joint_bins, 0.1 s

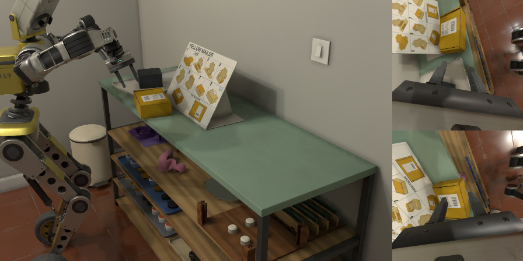R joints 122 41 -109 120 -87 75 -15, 423 -128 175, 35 3 -94, -94 -5 -35, 50. L joints 47 66 -22 141 -94 81 138, 366 170 205, 48 -47 -74, -79 13 -59, 50. Torso joints 352. Base. Camera 338 -1935 751, 18 89 -41, 98 -21 -3

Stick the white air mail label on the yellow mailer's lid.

133 140 130 131 133 134 119 115 128 128 128 128 128 128 128 116 128 128 128 128
